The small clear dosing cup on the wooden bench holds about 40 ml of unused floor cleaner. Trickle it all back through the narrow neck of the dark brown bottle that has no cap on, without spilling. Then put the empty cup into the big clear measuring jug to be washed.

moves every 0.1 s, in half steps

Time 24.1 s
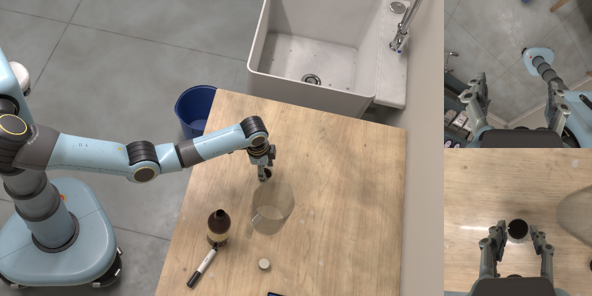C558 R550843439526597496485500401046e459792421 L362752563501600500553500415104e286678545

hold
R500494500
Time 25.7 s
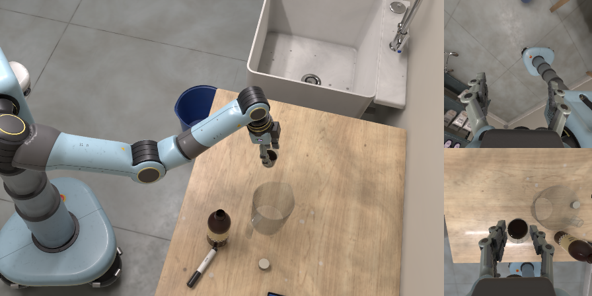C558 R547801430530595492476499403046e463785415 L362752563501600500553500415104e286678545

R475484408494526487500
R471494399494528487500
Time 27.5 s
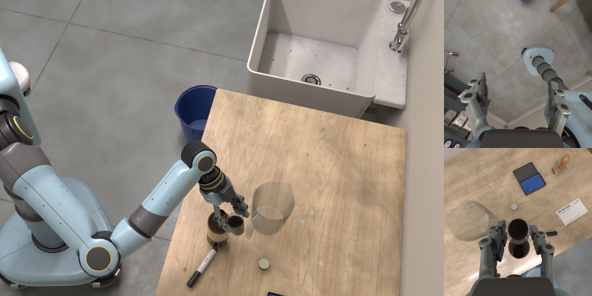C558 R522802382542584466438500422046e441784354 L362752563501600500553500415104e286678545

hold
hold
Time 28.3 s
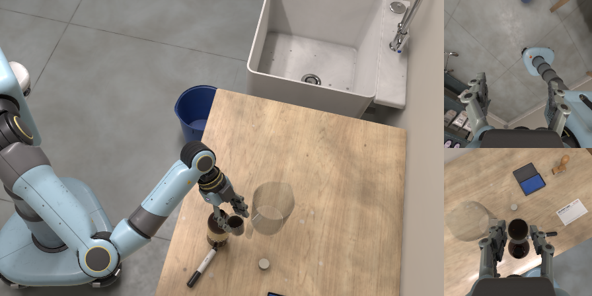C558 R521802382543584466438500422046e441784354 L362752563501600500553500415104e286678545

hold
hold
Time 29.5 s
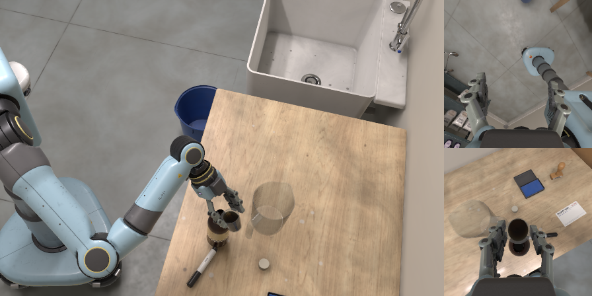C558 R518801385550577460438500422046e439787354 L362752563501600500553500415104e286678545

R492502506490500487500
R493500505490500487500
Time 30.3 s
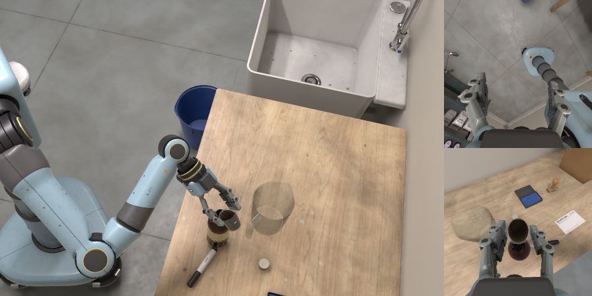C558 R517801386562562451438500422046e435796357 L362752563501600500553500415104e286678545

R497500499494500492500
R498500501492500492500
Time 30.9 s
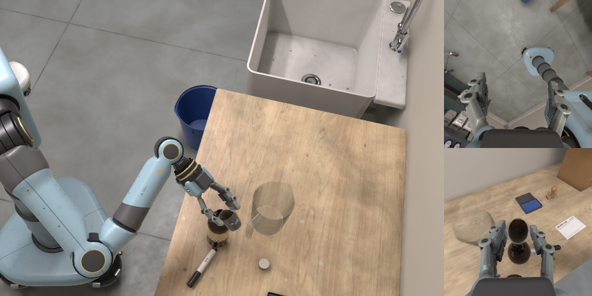C558 R517801386567553447438500422046e432801359 L362752563501600500553500415104e286678545

R498500501494500492500
R498498501495500493500
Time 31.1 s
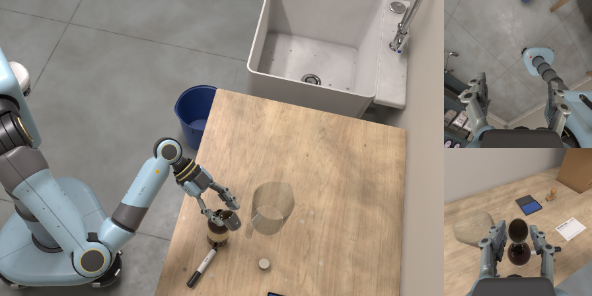C558 R517801387568550446438500422046e431803360 L362752563501600500553500415104e286678545

R498498501495500493500
R500498500494500492500
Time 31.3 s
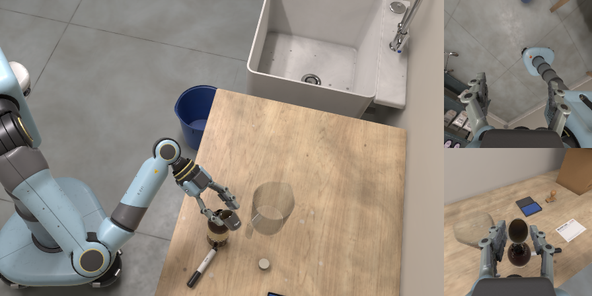C558 R516801387569548446438500421046e431804361 L362752563501600500553500415104e286678545

R500500500494500492500
R498500501495500493500
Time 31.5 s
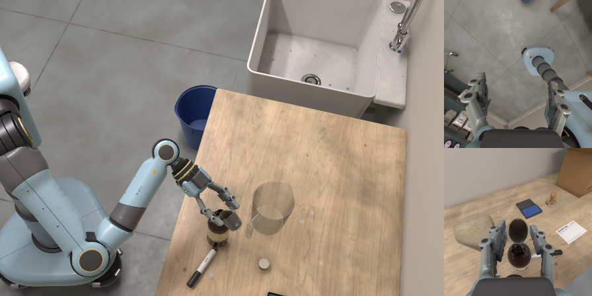C558 R517801387571544445438501421046e429806361 L362752563501600500553500415104e286678545

R497498499493502494500
R497498499492502492500
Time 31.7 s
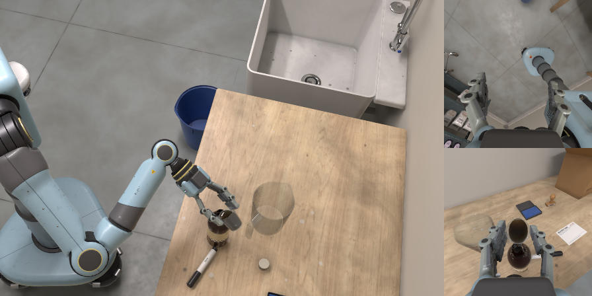C558 R516801387571542444438500422046e429807362 L362752563501600500553500415104e286678545

R498498501494500492500
R498498501494500492500
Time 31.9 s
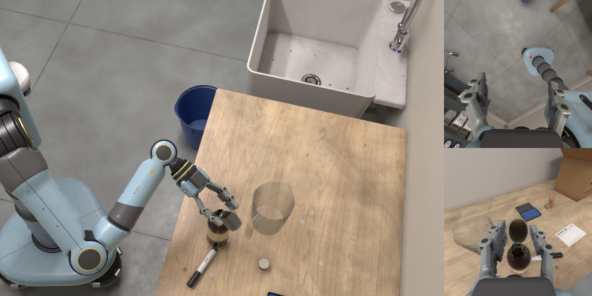C558 R516801387572538442438500422046e427809363 L362752563501600500553500415104e286678545

R500498500495500493500
R500500500495500493500
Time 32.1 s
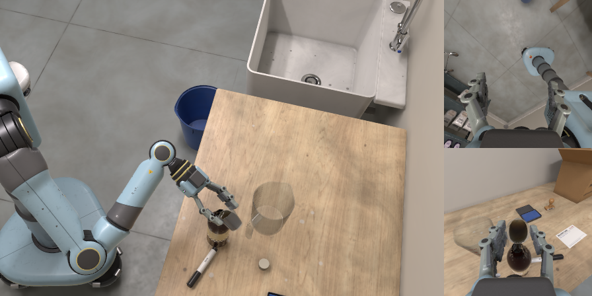C558 R516801387573536442438500422046e426810364 L362752563501600500553500415104e286678545

R498498501495500493500
R498498501494500492500
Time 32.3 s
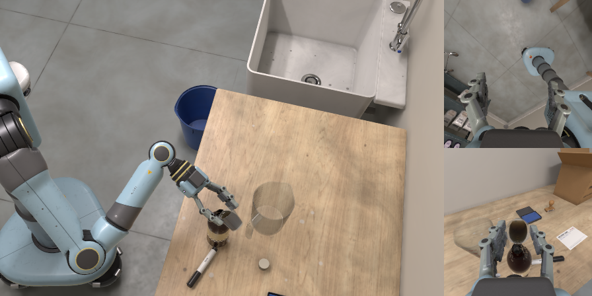C558 R516801387574533441438500422046e425811365 L362752563501600500553500415104e286678545

R498498501494500492500
R500500500494500492500
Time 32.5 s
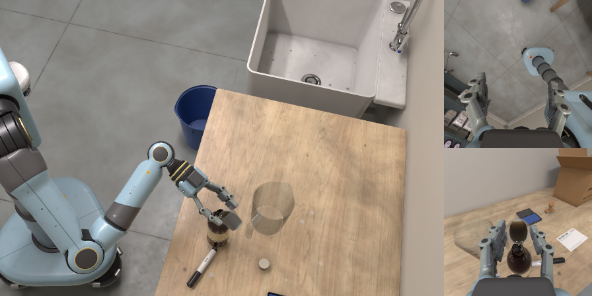C558 R516801387575529441438500422046e424813366 L362752563501600500553500415104e286678545

R497500499495500493500
R497500499495500493500
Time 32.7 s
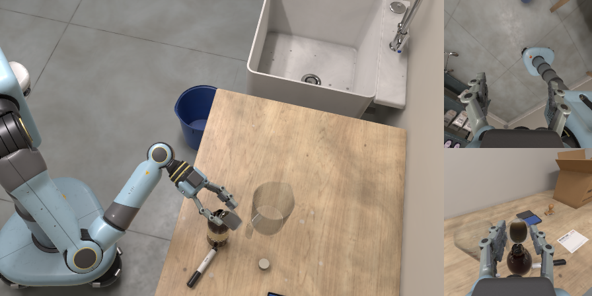C558 R516801387576526440438500422046e423814366 L362752563501600500553500415104e286678545

R498498501495500493500
R498498501492500492500
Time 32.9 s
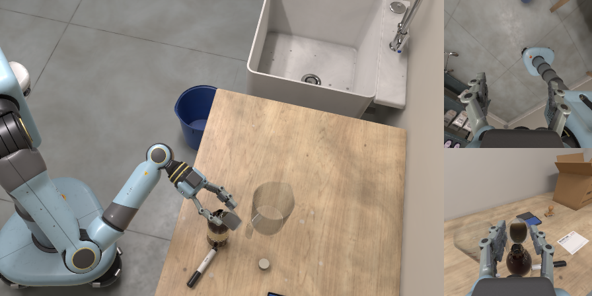C558 R516801387576524440438500422046e422815367 L362751563501600500553500415104e286678545

R498498501492500492500
R498500501494500492500
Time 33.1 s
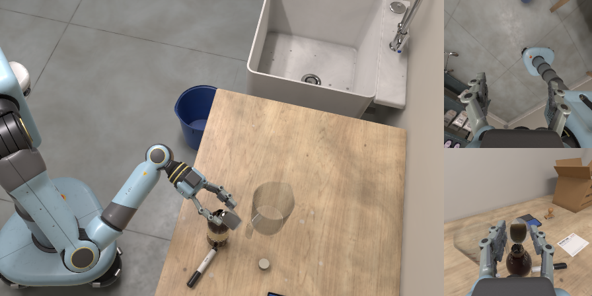C558 R516801387577520439438500421046e420816368 L362752563501600500553500415104e286678545

R498498501495500493500
R498498501494500492500
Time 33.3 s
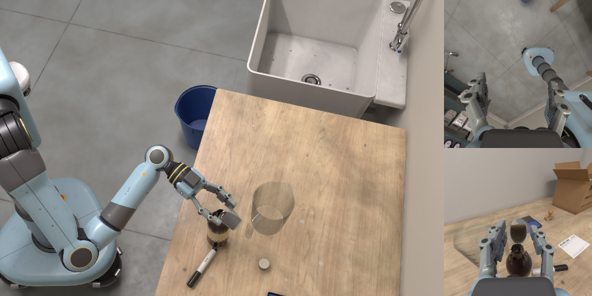C558 R516801387577517439438500421046e419817368 L362752563501600500553500415104e286678545

R498498501494500492500
R500500500494500492500
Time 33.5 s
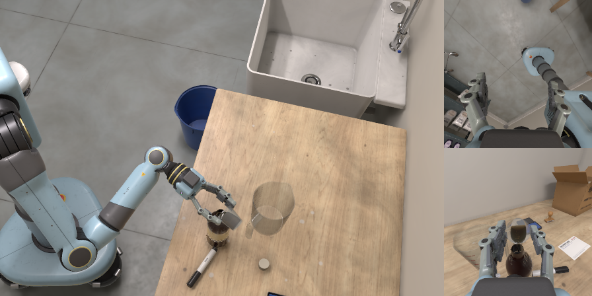C558 R516801387578513439438500421046e418818369 L362752563501600500553500415104e286678545

R498498501492500492500
R498498501491500491500
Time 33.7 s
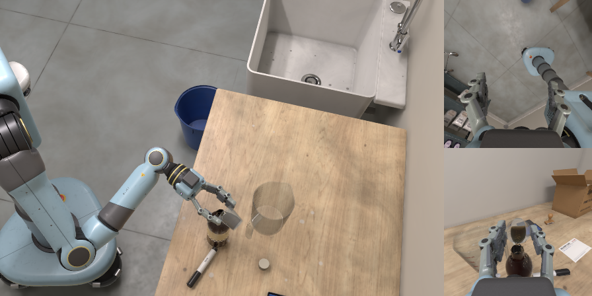C558 R516801387578510438438500421046e417819370 L362752563501600500553500415104e286678545

R498500501491500491500
R498500501493500490500
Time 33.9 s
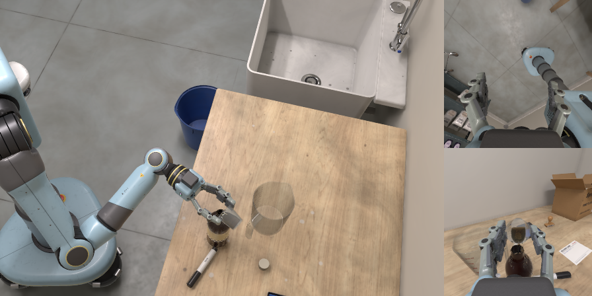C558 R515801388578505438438500421046e415820371 L362752563501600500553500415104e286678545

R498500501493500490500
R498498501491500489500
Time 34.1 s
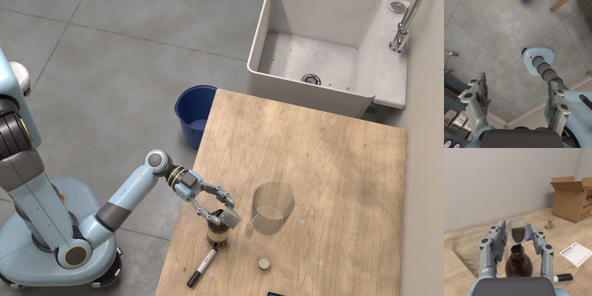C558 R515801388579501438438500421046e414821371 L362752563501600500553500415104e286678545

R498498501490502487500
R496498502490502487500
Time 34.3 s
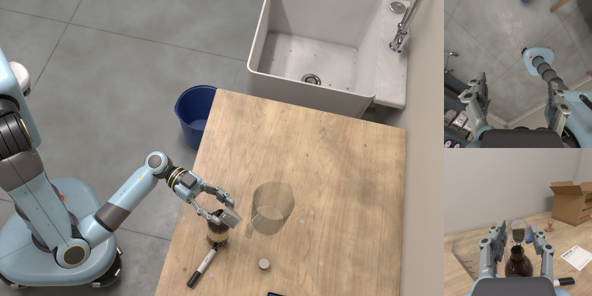C558 R515801388578496438438500422046e412822373 L362752563501600500553500415104e286678545

R496498502490500487500
R496498502490500487500
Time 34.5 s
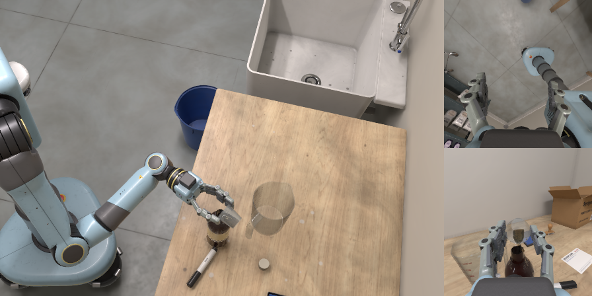C558 R515800388578490438438500422046e411823374 L362752563501600500553500415104e286678545

R496498502490500487500
R498498501491500491500
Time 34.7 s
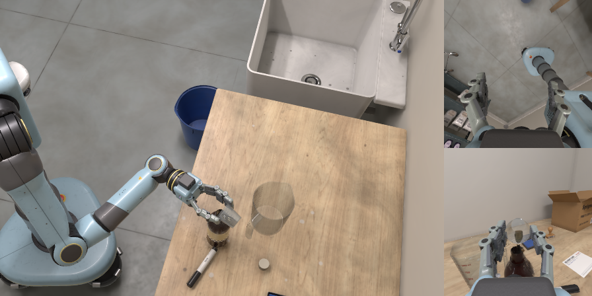C558 R515800388577484438438500422046e410824375 L362751563501600500553500415104e286678545

R498500501495500493500
hold
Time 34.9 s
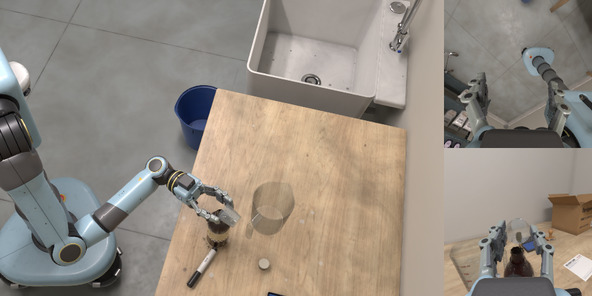C558 R514800388577481439438500422046e409825375 L362752563501600500553500415104e286678545

R500500500
hold
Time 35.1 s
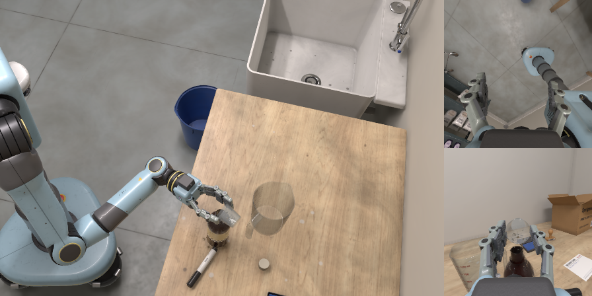C558 R514800388577481439438500422046e409825375 L362752563501600500553500415104e286678545

hold
hold
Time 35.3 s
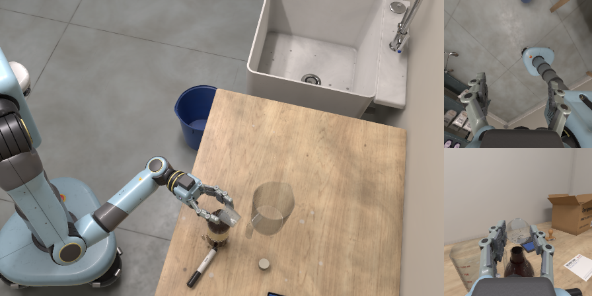C558 R515800388577481439438500422046e409825375 L362752563501600500553500415104e286678545

hold
hold
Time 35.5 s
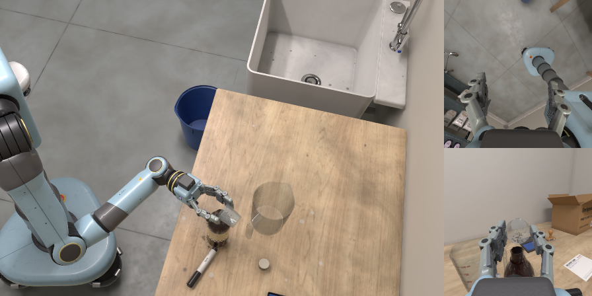C558 R515800388577481439438500422046e409825375 L362752563501600500553500415104e286678545

R498500501497500497500
R498500501495500493500
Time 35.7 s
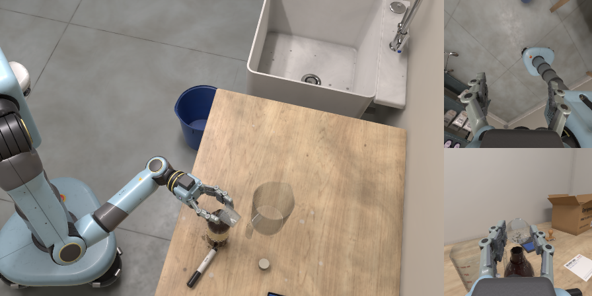C558 R514800388577480439438500422046e409825375 L362752563501600500553500415104e286678545

R498500501491500491500
R496498502491500489500
